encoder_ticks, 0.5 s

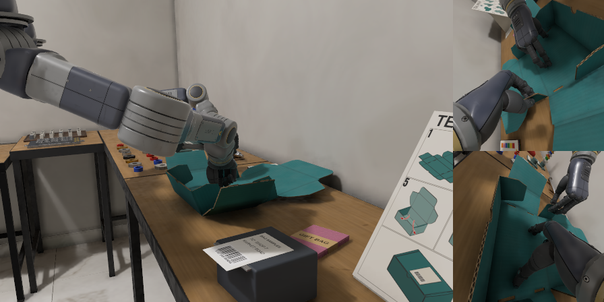R joints 33 69 -98 77 91 -41 -33, 529 -31 772, 4 6 -100, 37 93 7, 96, tips 14 -21 118, 23 106 124, 7 106 125, -10 40 66, -22 39 60. L joints 30 63 -66 61 83 -67 -68, 611 114 822, 21 3 -98, -13 99 0, 0, tips 15 -40 124, 24 -52 126, 7 -54 125, -10 -42 56, -22 -41 51. Torso joints 514. Base. Camera 188 -967 1095, 36 91 -20, 93 -37 -3
2429,2830,934,2920,3086,1584,1675,96,14,-21,118,23,106,124,7,106,125,-10,40,66,-22,39,60,2386,2764,1293,2737,2989,1280,1279,0,15,-40,124,24,-52,126,7,-54,125,-10,-42,56,-22,-41,51,514,0,0,2048

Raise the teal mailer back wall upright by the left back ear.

2416,2827,923,2901,3084,1571,1677,96,15,-17,120,24,107,125,7,96,127,-10,40,66,-21,40,59,2536,2649,1212,3007,2786,1436,1308,0,18,-54,118,22,-46,122,6,-46,121,-11,-43,55,-22,-42,50,512,0,0,2048
